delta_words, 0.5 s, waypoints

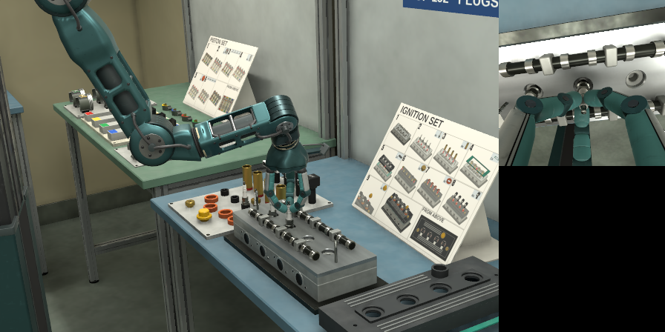R 54 601 1455, 0 100 0, -18 0 -98, 5, tips 0 -9 150, 10 6 150, -10 6 151. Base. Camera 715, -2 33 95, 100 6 0

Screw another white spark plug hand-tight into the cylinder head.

R left 1 near 1 cw 22 open 4t500497500i502501500m498502500
